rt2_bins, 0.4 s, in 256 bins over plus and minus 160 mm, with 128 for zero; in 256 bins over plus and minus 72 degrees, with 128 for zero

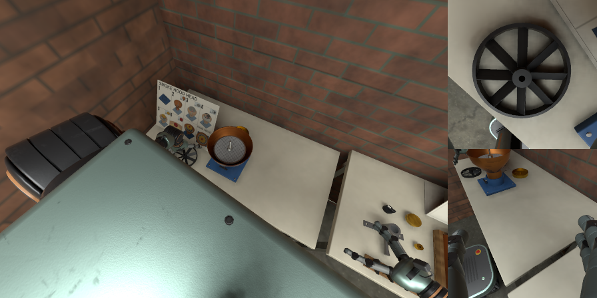R 388 -341 278, 36 81 -47, 92 -39 3, 126, tips 0 -75 146, 12 74 147, -12 74 147. L 334 497 55, 9 11 -99, 79 -61 1, 126, tips 0 102 126, 12 -102 129, -12 -102 129. Base. Camera 105 38 916, 39 29 -87, 59 -81 0

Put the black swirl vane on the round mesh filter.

0 128 128 128 128 128 128 0 128 128 128 128 128 128 128 128 128 130 128 102 129 129 128 0 128 113 140 128 143 138 128 143 137 128 128 128
